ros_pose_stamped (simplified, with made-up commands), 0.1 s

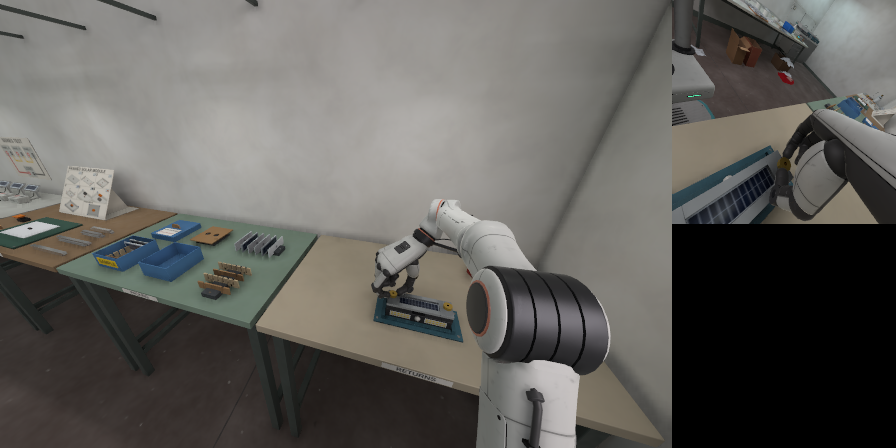R 575 79 63, -2 4 -100, -39 92 4, 8, tips 25 45 153, 25 87 156, 9 61 102, -14 57 91, -30 56 81. Base. Camera 32 171 576, 88 14 -45, 15 -99 0
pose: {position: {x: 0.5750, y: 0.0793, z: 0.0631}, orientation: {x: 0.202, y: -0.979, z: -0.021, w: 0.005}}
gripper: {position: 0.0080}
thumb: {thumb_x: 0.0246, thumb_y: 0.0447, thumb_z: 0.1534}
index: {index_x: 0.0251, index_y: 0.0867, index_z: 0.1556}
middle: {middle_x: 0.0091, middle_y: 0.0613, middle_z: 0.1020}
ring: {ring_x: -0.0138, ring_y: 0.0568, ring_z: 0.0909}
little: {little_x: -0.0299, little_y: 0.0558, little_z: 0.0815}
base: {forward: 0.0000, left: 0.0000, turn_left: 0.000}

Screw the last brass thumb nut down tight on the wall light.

pose: {position: {x: 0.5751, y: 0.0790, z: 0.0637}, orientation: {x: 0.129, y: -0.991, z: -0.020, w: 0.002}}
gripper: {position: 0.0000}
thumb: {thumb_x: 0.0246, thumb_y: 0.0492, thumb_z: 0.1524}
index: {index_x: 0.0261, index_y: 0.0809, index_z: 0.1538}
middle: {middle_x: 0.0091, middle_y: 0.0613, middle_z: 0.0971}
ring: {ring_x: -0.0138, ring_y: 0.0568, ring_z: 0.0871}
little: {little_x: -0.0289, little_y: 0.0567, little_z: 0.0776}
